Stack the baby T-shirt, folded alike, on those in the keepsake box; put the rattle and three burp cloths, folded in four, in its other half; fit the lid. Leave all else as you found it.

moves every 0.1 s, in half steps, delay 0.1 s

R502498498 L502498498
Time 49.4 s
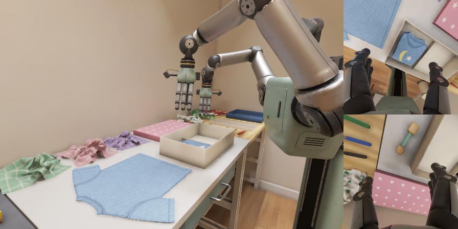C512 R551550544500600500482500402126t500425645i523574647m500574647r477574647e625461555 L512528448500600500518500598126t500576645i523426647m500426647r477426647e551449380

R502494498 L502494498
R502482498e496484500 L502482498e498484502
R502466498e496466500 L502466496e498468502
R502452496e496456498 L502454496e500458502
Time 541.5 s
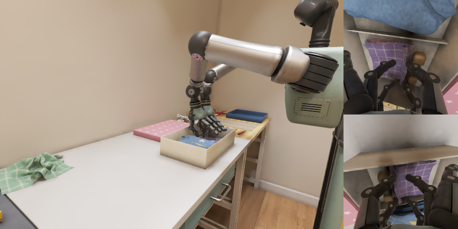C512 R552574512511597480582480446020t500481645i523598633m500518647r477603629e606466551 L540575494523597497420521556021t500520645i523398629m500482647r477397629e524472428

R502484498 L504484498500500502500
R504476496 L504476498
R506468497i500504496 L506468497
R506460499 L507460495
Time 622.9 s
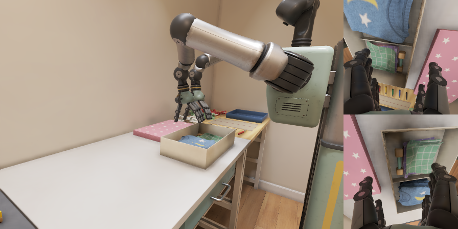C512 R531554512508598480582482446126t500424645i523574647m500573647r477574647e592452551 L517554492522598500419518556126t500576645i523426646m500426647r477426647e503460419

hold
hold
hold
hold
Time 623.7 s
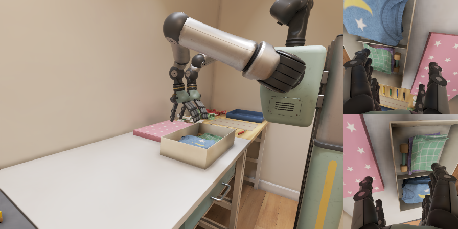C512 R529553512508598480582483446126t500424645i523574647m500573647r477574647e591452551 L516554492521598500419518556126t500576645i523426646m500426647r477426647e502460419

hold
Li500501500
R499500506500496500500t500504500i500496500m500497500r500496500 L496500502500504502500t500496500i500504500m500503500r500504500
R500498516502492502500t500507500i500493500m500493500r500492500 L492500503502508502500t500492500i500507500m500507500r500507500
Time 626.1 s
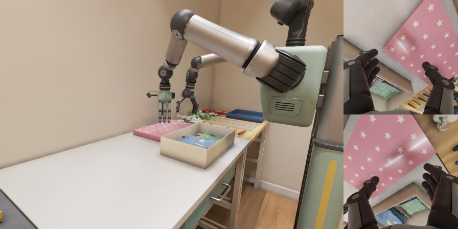C512 R524554558490599495594511531100t500440645i523558647m500558647r477558647e603458564 L489555506501599511494489599100t500559645i523442647m500442647r477442647e507456429

R495508536495474506500e499528512 L479510510508526499500e489526505
R497512536495472506500e497524510 L477510510508528499500e489530505
R495514534497472506500e495526508 L477514508508528499500e493524509
R495514534497472506500e491528507 L479512510508528501500e493526511
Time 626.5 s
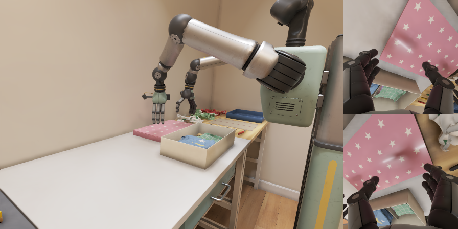C512 R523557567487599490585516550100t500440645i523558647m500558647r477558647e605462567 L484557508505599515514484598100t500559645i523442647m500442647r477442647e506459429

R497514534497472506500e488526503 L481514508506526501500e493532513
R495514532497474506500 L479516508506526499500
R493516529497474506500 L479518508506528499500
R493516529497474506500e476530496 L481516508508526499500
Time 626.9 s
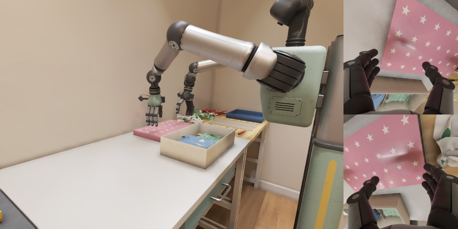C512 R522560574486598485572521566100t500440645i523558647m500558647r477558647e604467568 L479561511509598518534480592100t500559645i523442647m500442647r477442647e505464431

R496514526498476504500e476530496 L485514507506522499500e496534518
R498512520498480504500 L485512505506520499500
R497508514498484504500 L492510503504516500500
R499506508500490502500 L496506502502510500500
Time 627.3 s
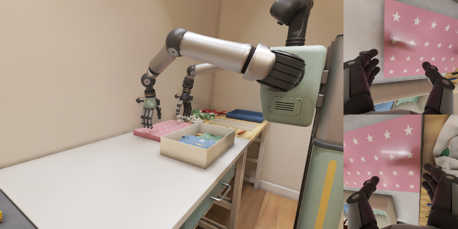C512 R520564581485597480558525578100t500440645i523558647m500558647r477558647e600471567 L475565513514597521550475583100t500559645i523442647m500442647r477442647e504470434

R502500502 L500502500502504500500
hold
R502498498500500500500
hold
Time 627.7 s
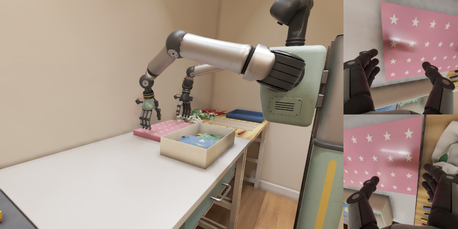C512 R520565582486597479554526580100t500440645i523558647m500558647r477558647e599472567 L474566514514597521554474580100t500559645i523442647m500442647r477442647e504471435

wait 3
R502498496
hold
R502498496
hold
hold
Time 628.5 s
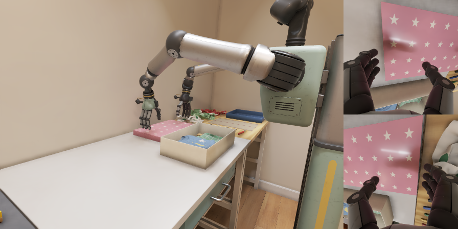C512 R520565582486597479554526580100t500440645i523558647m500558647r477558647e599472567 L474566514514597521554474580100t500559645i523442647m500442647r477442647e504471435

hold
R500500496 L502500498
R500502496 L502504500
R500506496 L502506502
R498508496 L502508502
R498508496 L502508500
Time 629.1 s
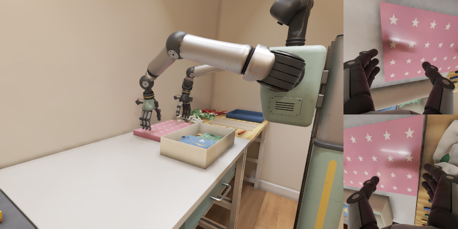C512 R520566581486597479554526580100t500440645i523558647m500558647r477558647e599473567 L474567514514597521554474580100t500559645i523442647m500442647r477442647e504471435

R500508496 L504510500
R500508496 L504510500
R500510496 L504510500
R500510496 L502508500
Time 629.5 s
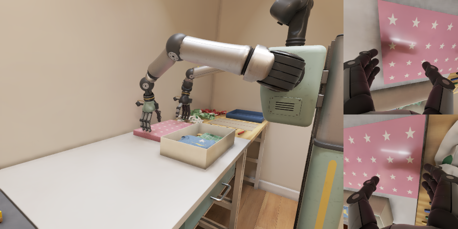C512 R519569581486597479554526580100t500440645i523558647m500558647r477558647e598474567 L474569515514597521554474580100t500559645i523442647m500442647r477442647e504473436

R500508496 L502508500
R500508496 L502508500
R502508496 L502510500
R500508496 L502510498
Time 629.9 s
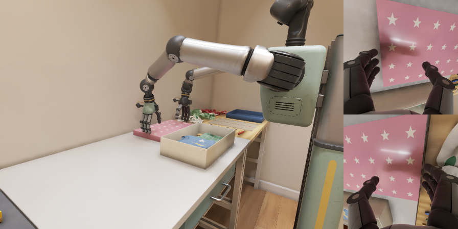C512 R519571581486597479554526580100t500440645i523558647m500558647r477558647e597476567 L474572516514597521554474580100t500559645i523442647m500442647r477442647e504475438

R500510496 L502510498
R500510496 L502510498
R502510498 L502510500
R502508498 L502508498
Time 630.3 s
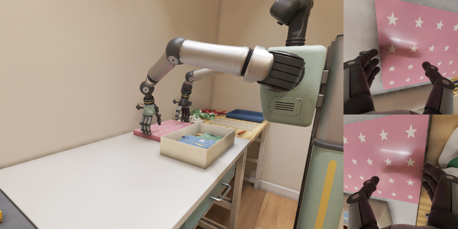C512 R519574580486597479554526580100t500440645i523558647m500558647r477558647e597477567 L474574516514597521554474580100t500559645i523442647m500442647r477442647e504476438

R502508498 L504508498
R502508496 L504508498
R502510496 L502510498
R500508498 L502508498e499526508
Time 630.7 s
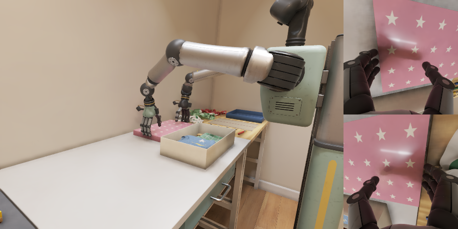C512 R519576580486597479554526580100t500440645i523558647m500558647r477558647e597478567 L475577516514597521554474580100t500559645i523442647m500442647r477442647e504477438

R500508498 L502508498e501522508
L500504496e503514508
hold
hold
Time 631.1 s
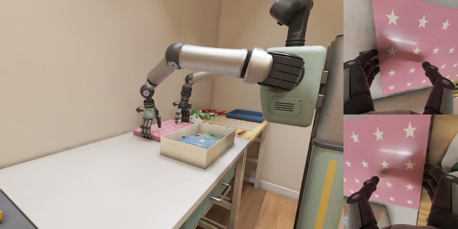C512 R519578581486597479554525580100t500440645i523558647m500558647r477558647e596480567 L475578516514597521554474580100t500559645i523442647m500442647r477442647e504480439

R502498496
hold
R499498494 L504498500
R497498490 L508498505
R495498487 L509498507
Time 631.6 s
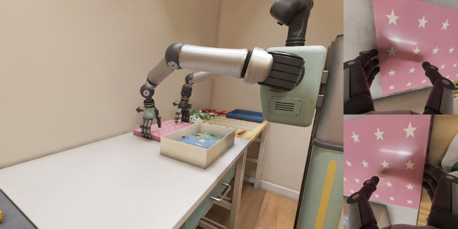C512 R518578580486597479554525580100t500440645i523558647m500558647r477558647e596480566 L475578516514597521554474580100t500559645i523442647m500442647r477442647e504480439

R495498487 L509498507m500501500
R497498490498498502500i500497500 L507498507
R497498490i500496500m500496500r500496500 L508498505i500504500m500504500r500504500
R497498490i500495501m500495501r500495501 L508498505i500505501r500505501
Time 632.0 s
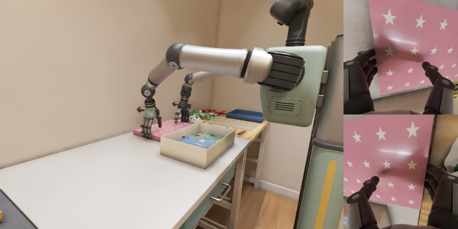C512 R518578579486597479554525580103t500440645i523562646m500561646r477561646e596480566 L475578517514597521554475580103t500559645i523439646m500439646r477439646e505481440

Ri500494501m500494501 L508498505m500506500r500506501
R495498489i500493501m500493501r500494501 L508498505i500506501m500507501r500507501
R495498487i500492501r500493501 L507498507502502498500i500507501
Ri500491502m500492502r500492502 Li500508501m500508501r500508501
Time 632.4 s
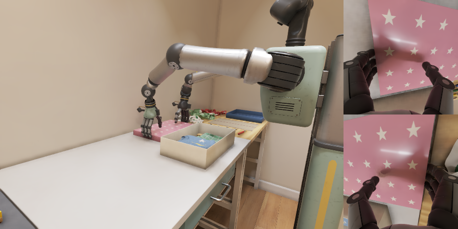C512 R518578579486597479554525580104t500440645i523562646m500562646r477562646e596480566 L476578517514597521554475581103t500559645i523438646m500439646r477438646e505481440

Rm500491502r500492502 L509498507i500508502m500509502r500509502
R495498487i500490502r500491502 Li500509502
Rm500490501 Lm500510502r500510502
Ri500489501r500490501 Li500510502
Rm500489501 Lm500510502r500511502
Ri500489501r500490501 Li500510501m500511501r500511501
Ri500489502r500490502 Li500510501r500511501
Ri500489502m500489502 Li500511501m500511501r500511501
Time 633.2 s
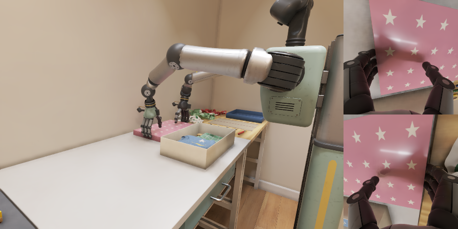C512 R518578579486597479555525580102t500440645i523560646m500559646r477559646e595480566 L475578517514597520554476581102t500560645i523441646m500441646r477441646e505481441

Ri500488502r500490502 Lr500511501
L511496509
R493492485r500489501 L511490509m500511502
R495484485m500489501 L511484509i500510502
R495474487i500488501 L511474507r500511502
R495466487m500489501 L511464507
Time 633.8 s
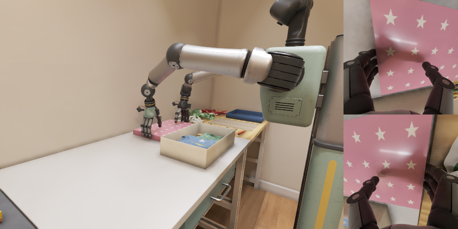C512 R518577579486597479555525580101t500440645i523559647m500559647r477558647e596479566 L475577517514597520554476581101t500560645i523441646m500441647r477441646e505480440

R495458485 L509458507r500511501
R495452485 L509454507i500510501r500511501
R497450486 L512450505
R500450484 L514448503r500511501
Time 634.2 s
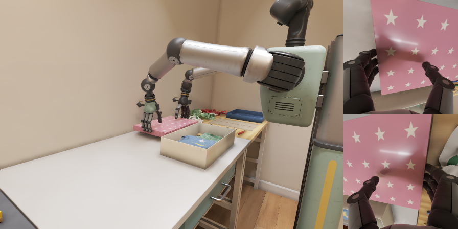C512 R518569579486597479555525580100t500440645i523558647m500558647r477558647e597474566 L475570517514597520554476581100t500560645i523442647m500442647r477442647e505475439

R502448476 L515448495
R505448470 L517448490m500510501
R509454467 L521454486
R511462465 L524462482
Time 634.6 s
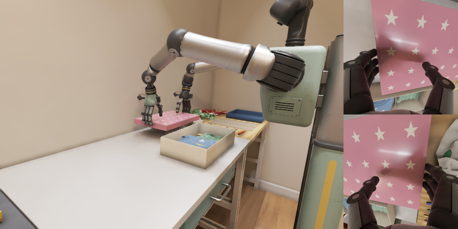C512 R519559577486597479554525580100t500440645i523558647m500557647r477557647e600468566 L476559515514597520554475581100t500560645i523443647m500442647r477442647e505468435

R512472463498500500500r500492501 L524474480
R510482463 L522482480r500510501
R512488461498498502500 L524488478
R516490457m500491501 L527490474i500508500m500509500
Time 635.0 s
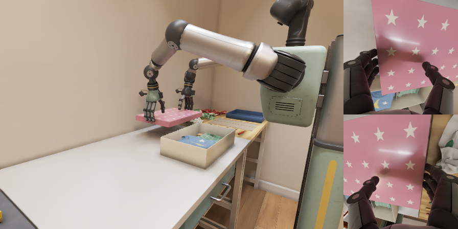C512 R523553572486597479555525580099t500440645i523557647m500557647r477557647e605464568 L480554509514597521554475580099t500559645i523443647m500443647r477443647e503464427

R519490454i500491501 L529490473
R521490452m500492501r500493501 L531490469r500509501
R521490450 L531490467i500507501m500508501
R523492448 L530492465
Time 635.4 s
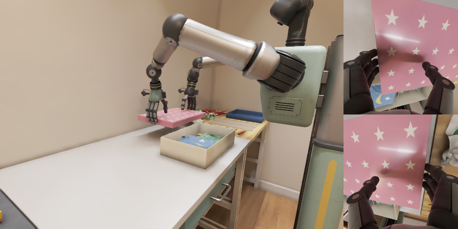C512 R527552564486597479555525580099t500440645i523557647m500557647r477557647e611463570 L484552502514597521554475580099t500559645i523443646m500443646r477443647e501462418

R523492448 L530494463i500506501m500507501r500508501
R525494448 L532494461
R525494450r500494501 L532492461
R525494450m500493501 L532494461i500505501
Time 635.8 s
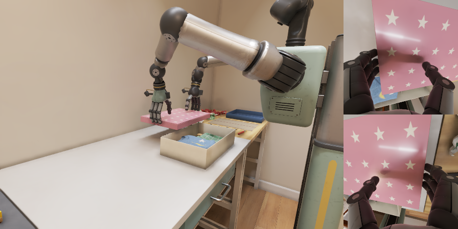C512 R533551555486597479555525580099t500440645i523557647m500557647r477557647e617462573 L490552492514597521554475580099t500559645i523443646m500443646r477443647e500461407

R525494450i500492501r500495501 L530496461m500506501r500507501
R525496452m500494501 L530496461
R524498454i500493501 L528496462
R523496454498500502500m500495501r500496500 L528498464500502500500i500504501
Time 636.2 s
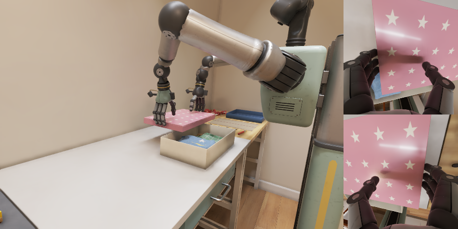C512 R539550546486597479555525580098t500440645i523556647m500556647r477556647e621462574 L495551483514597521554474580099t500559645i523443647m500443647r477443647e499461396

R523496454 L528498464m500505501r500506501
R524498454i500494501r500497500 L528498464
R522498456m500496501r500497501 L528498464i500504501m500505501
R522498456i500495501r500498501 L528498464i500503501
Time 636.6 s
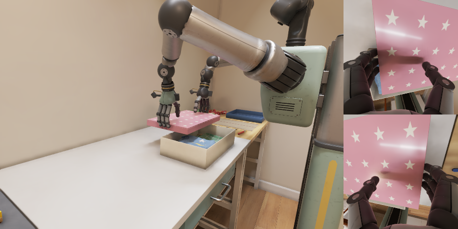C512 R544550537486597479555525580098t500440645i523557647m500556647r477556647e623463575 L500552475514597521555475580099t500559645i523443647m500443647r477443647e500461388

R522500456 L526498464m500504501r500505501
R524500456 L526500464i500503500
R524500456m500496500 L528502464r500505500
R524500456r500498500 L528500464m500504500
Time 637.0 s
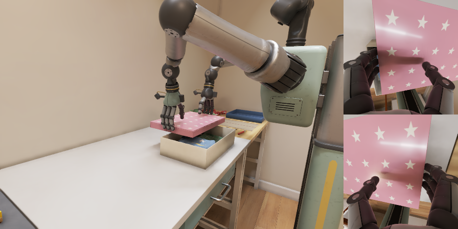C512 R549551529486597479555526580099t500440645i523557647m500557647r477557647e624463575 L505552466514597521555475580099t500559645i523443647m500443647r477443647e501463379

R524500456 L526500464i500503500
R522502458i500495501 L526502464
R522504458 L528502462i500502500
R524502458m500497500r500498500 L528502464m500503500r500504500
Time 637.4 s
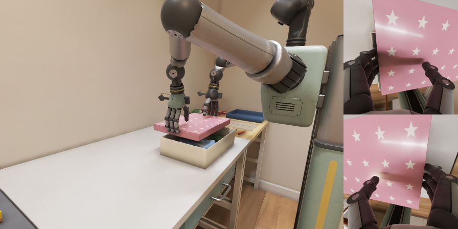C512 R554551520485597479555526580099t500441645i523558647m500557647r477557647e624463575 L510553458514597521555475580099t500559645i523443647m500443647r477443647e503465370

R522502460 L523502468
R517502466 L521502474
R513502473r500499500 L518502482i500502500r500504501
R508500481i500494500 L515502489
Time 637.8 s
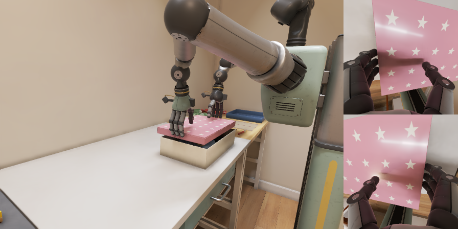C512 R558552512485597479555526580099t500441645i523558647m500558647r477557647e622464575 L515554450515597521555474580099t500559645i523442647m500442646r477442646e505468363

R503498486 Lm500503501
R501498492i500494500
R499498494 L506498503i500503501m500504501
L508498505m500505501r500506501
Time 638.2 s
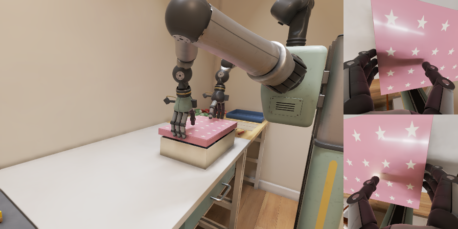C512 R559553510486597479555525580100t500441645i523559646m500558646r477558647e621463575 L516554449515597521555475580101t500559645i523441646m500441646r477441646e505469361

hold
Ri500493501 Lr500507501
Rm500495501r500497500 Li500504501m500506501
Ri500492501 Li500505501
Lr500508502
hold
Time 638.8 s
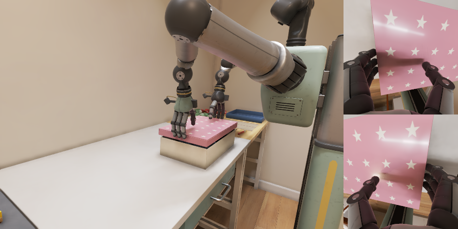C512 R559553510486597479555525580101t500441645i523559646m500559646r477559646e621463574 L517554449515597521555475580101t500559645i523441647m500441647r477441646e505469362

R498498496m500494501 L504498502m500507501
R500500496i500491501r500496501 Li500505501r500508501
R500500498 L506500503r500508501
R500502498 L506502503
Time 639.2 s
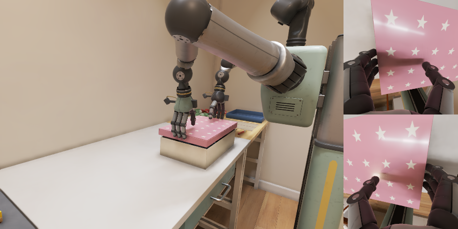C512 R559553510486597479555525580101t500440645i523559646m500559646r477559646e621464575 L516554449515597521555475580100t500559645i523442647m500442647r477441647e505469361

Ri500491502m500494501 L506502503
R498502496 L506502503502498500500m500506500r500508500
R498502496498498502500
R500502496 L506500503i500504500
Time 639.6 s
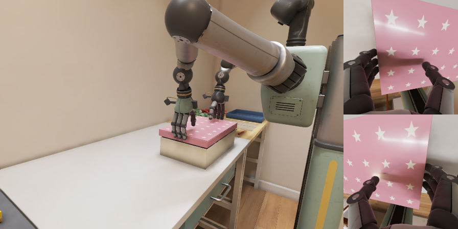C512 R559554510486597479555525580100t500440645i523558647m500558647r477558647e621464575 L517555448514597521554475580100t500559645i523442647m500442647r477442647e505469361

R500502498 L506500503
L504500502r500507501
Lr500506501
Lm500504501
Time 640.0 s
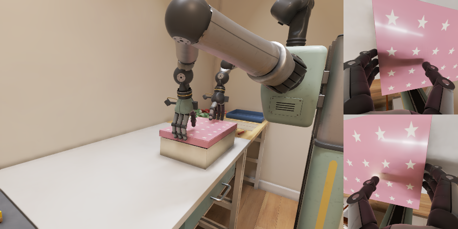C512 R560555510486597478554526580099t500440645i523558647m500557647r477557647e621465575 L517556448514597521554475580099t500559645i523443647m500443646r477443647e505470361

Rm500495501
R500498498i500492500
Li500502500r500506501
hold
Rr500498500 L504498502m500504501r500505501
Rm500496500r500499500
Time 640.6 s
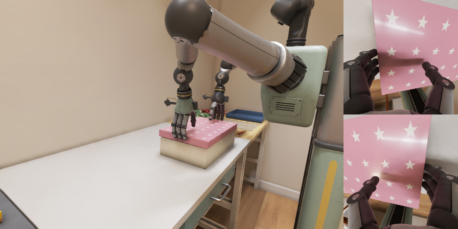C512 R560555510486597478554526580099t500440645i523557647m500557647r477557647e622465575 L517556448514597521554475580099t500559645i523443646m500443647r477443647e505470361

Ri500494500m500497500
Ri500494501 Lm500504500
Ri500495501
hold
Rm500498500r500500501 Li500502501
R500500496500498500500 L504500502m500503501
R500502498m500497501r500499500
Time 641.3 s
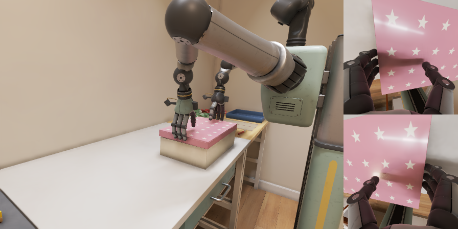C512 R560555510485597478554526580099t500440645i523557646m500557647r477558647e622465575 L517556448514597521554475580099t500559645i523442646m500443646r477442647e505470361

R498502498i500494501m500497501 L504502504
R498502498498500500500 L504502504500498498500i500502500r500505500
R500502498i500494501 L504502502
R500502498 L504502502500500500500
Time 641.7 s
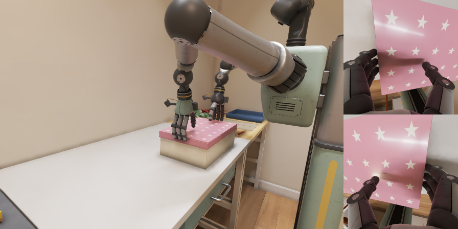C512 R559555510486597478554526580100t500441645i523558647m500558647r477558647e621466575 L517557448515597521554474580100t500559645i523442647m500442647r477442647e505470361

Lm500503500r500505501
R500500496
Lr500504501
hold
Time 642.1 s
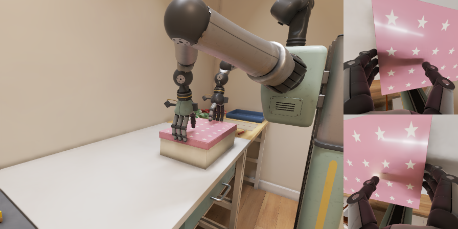C512 R559556511487597478554526580100t500441645i523558647m500558647r477558647e621466575 L517557448515597520554475581100t500559645i523442647m500442647r477442647e505470361

Li500502500
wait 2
L502498502
L502500502
R500500498m500497500
R500502498 L504502502
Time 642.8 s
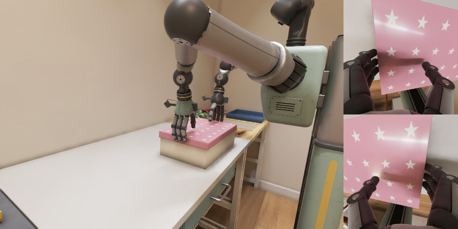C512 R559556510486597478554526580100t500441645i523558647m500558647r477558647e621466575 L517558448515597520554475581100t500559645i523442646m500442647r477442647e505470361

R500504496 L504504502i500502501
R500504496 L502504502
R500504496 L502504502
R500506498 L504504502
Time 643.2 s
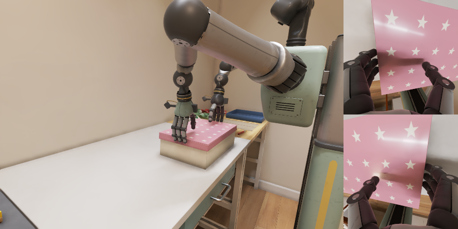C512 R559557510486597478554526580100t500441645i523558647m500558647r477558647e620467575 L517559448515597520554475581100t500559645i523442647m500442646r477442647e505471362

R500506498 L504504502
R500504496 L504504502
R500504496 L502504502
R500504498 L502504502r500505500
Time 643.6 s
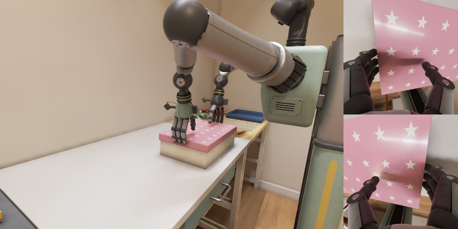C512 R559559510487597478554526580100t500441645i523558647m500558646r477558647e620468576 L517560448515597520554475581100t500559645i523442647m500442646r477442647e504471362

R500506498 L504504504i500502500
R500506496 L504504504
R500504496 L504504502r500505501
R500504498 L504504502
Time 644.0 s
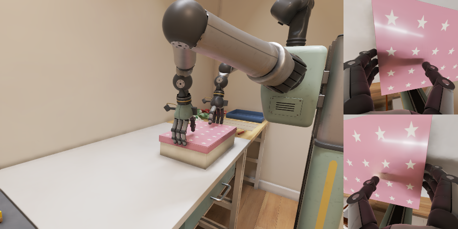C512 R559560510487597478554526580100t500441645i523558647m500558646r477558647e619468576 L517562448515597520554475581100t500559645i523442647m500442646r477442646e504472362

R500506498 L504506502
R500506496 L504506502
R500504496 L504504502
R500504498 L504504502m500504501
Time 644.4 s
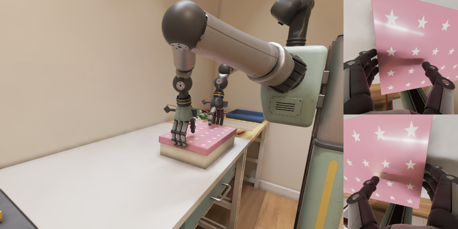C512 R559562510487597478554526580100t500441645i523558647m500558646r477558647e619469576 L517563448515597520554475581100t500559645i523442647m500442646r477442646e504473362

R500496498 L502498502i500503500
hold
Rm500496501 L504498502r500506501
hold
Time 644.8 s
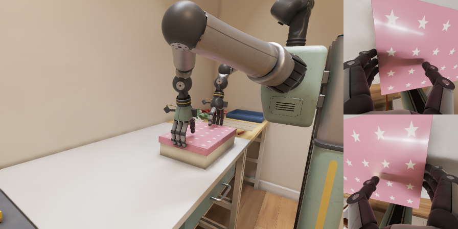C512 R560562511487597478554526580100t500441645i523558647m500558646r477558647e619470576 L517563448515597520554475581100t500559645i523442646m500442647r477442646e504473362

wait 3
R500500496 L504498504
hold
Rr500498500 L504500504
R498500496i500493500
R498502496 L504502502
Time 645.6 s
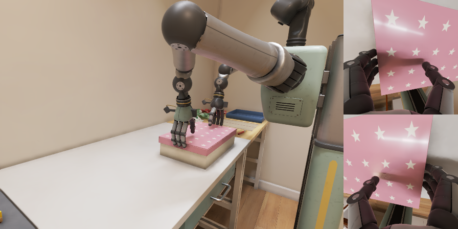C512 R560562510487597478554526580100t500441645i523559647m500558647r477558646e619470576 L517564448515597520554475581100t500559645i523442646m500442647r477442646e503473363

Ri500492501
R500502498 L506502505i500503501
R500504498r500498501 L506504505
Lm500505501
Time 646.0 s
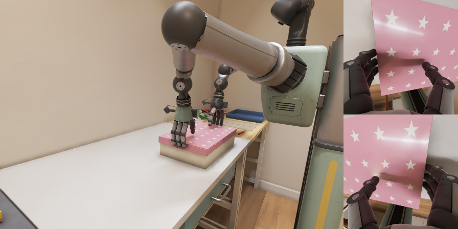C512 R560563511487597478554525580100t500441645i523558646m500558647r477558646e619470576 L517564448514597520554475581100t500559645i523442646m500442647r477442646e503473363

R498502496 L504504502502500498500r500507501
R498502496m500495500
R500504496
L504502504
